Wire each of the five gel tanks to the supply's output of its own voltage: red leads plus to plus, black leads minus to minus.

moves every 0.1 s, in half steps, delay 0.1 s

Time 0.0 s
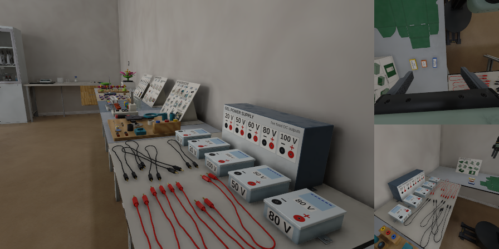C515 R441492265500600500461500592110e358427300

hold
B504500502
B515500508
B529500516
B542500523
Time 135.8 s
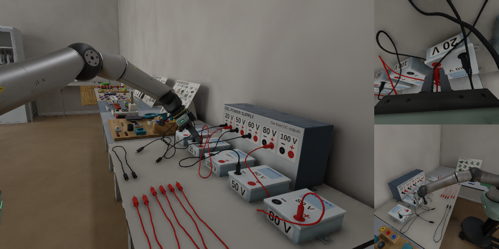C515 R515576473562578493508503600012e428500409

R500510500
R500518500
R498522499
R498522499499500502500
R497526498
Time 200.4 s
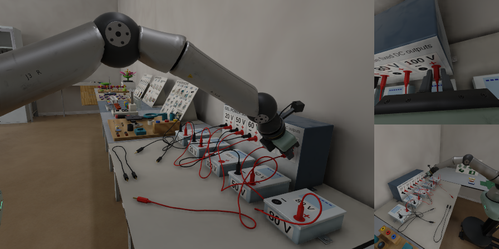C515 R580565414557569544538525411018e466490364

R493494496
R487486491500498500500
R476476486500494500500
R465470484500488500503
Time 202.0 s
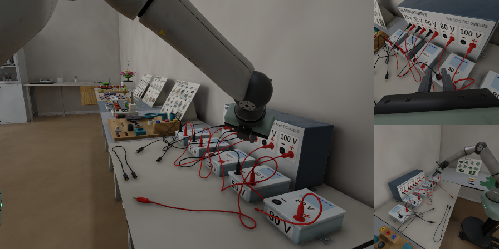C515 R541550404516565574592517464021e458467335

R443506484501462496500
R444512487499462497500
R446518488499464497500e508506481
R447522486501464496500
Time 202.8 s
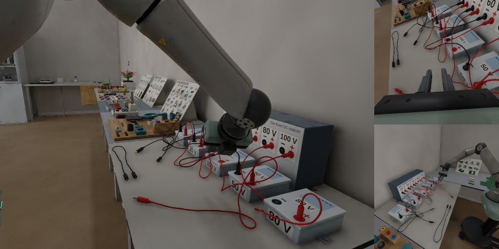C515 R517559398478565573597510520021e460469328

R450532489499464494500
R451532487499464494500
R451530487499464497500
R451532487499464497500
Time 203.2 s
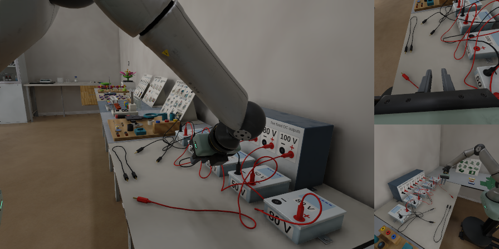C515 R506566395462566564589507546021e463472329

R450532489501462496500
R448530487499462494500
R448530487499464494500
R450532489501464496500
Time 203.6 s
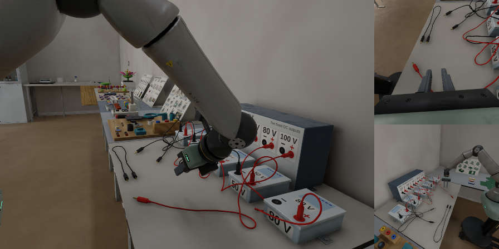C515 R495573392448568551572503569021e464474331

R451532487501464496500
R451530487499464494500
R450530489499464494500
R454528489501466496500
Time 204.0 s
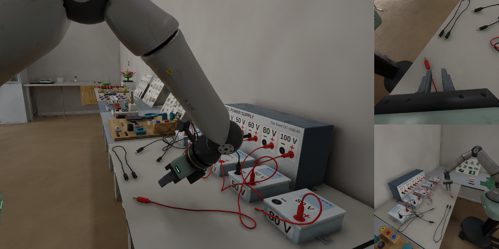C515 R483580390438570535550501586021e465475335

R460526488499470497500
R469520492499476497500
R482512495499484497500
R491506496
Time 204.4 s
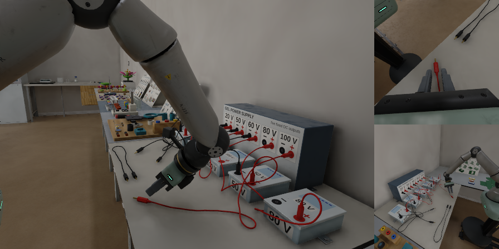C515 R477585388434572524534500594021e465476338

R496502499500498500500
hold
hold
hold
R494504501
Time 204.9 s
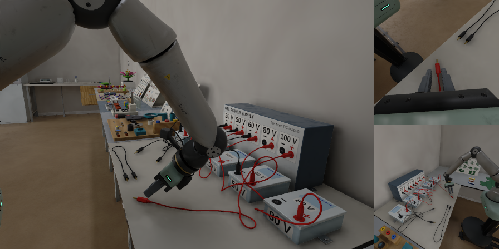C515 R476585388434572523533500594021e465476338

R489510505
R482516509
R476522511498498499500
R480526508e508512503
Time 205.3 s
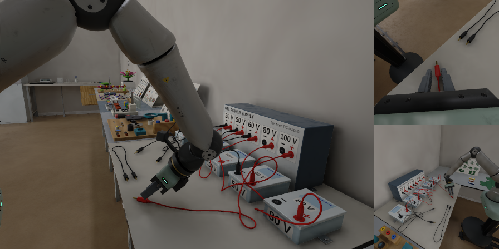C515 R472588389434572522532500595021e465477339

R489524505e510516499
R497518501
R497510501
R500504500
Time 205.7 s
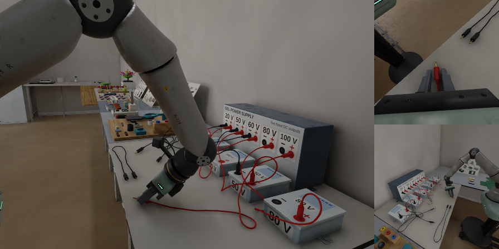C515 R471592390434572522532500595021e467479339

hold
R500500500500500500478
hold
hold
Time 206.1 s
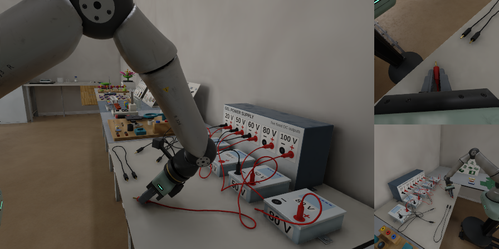C515 R471592390434572522532500595012e467479339

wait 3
R500494500
R502486501
R507478507499500494500
R516472513499498487500
